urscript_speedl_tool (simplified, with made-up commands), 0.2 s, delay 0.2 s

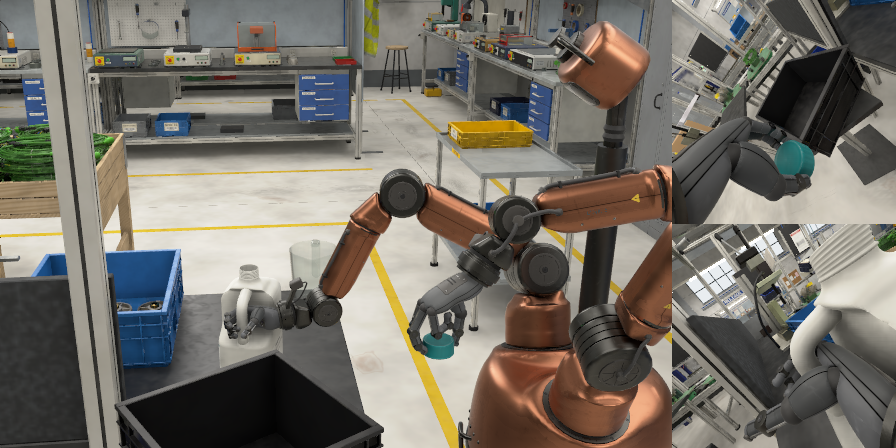R -224 720 1408, -60 10 -79, -80 4 61, 31, tips 13 -10 103, 18 37 94, 5 29 81, -8 32 89. L 153 540 1013, 1 100 0, 96 -1 29, 40, tips 14 -12 104, 20 -65 105, 5 -65 105, -8 -36 47. Camera 897, 0 33 94, 100 0 0

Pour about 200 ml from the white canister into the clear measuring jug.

right: speedl(in_tool([0.004, -0.036, 0.000, 0.33, 0.02, -0.01]), a=5)
right: rq_move(159)
right: set_thumb([0.000, 0.000, 0.000])
right: set_index([0.000, 0.000, 0.000])
right: set_middle([0.000, 0.000, 0.000])
right: set_ring([0.003, -0.005, -0.015])
left: speedl(in_tool([0.000, 0.000, 0.000, 0.00, 0.00, 0.00]), a=5)
left: rq_move(177)
left: set_thumb([0.000, 0.000, 0.000])
left: set_index([0.000, 0.000, 0.000])
left: set_middle([0.000, 0.000, 0.000])
left: set_ring([0.000, 0.000, 0.000])
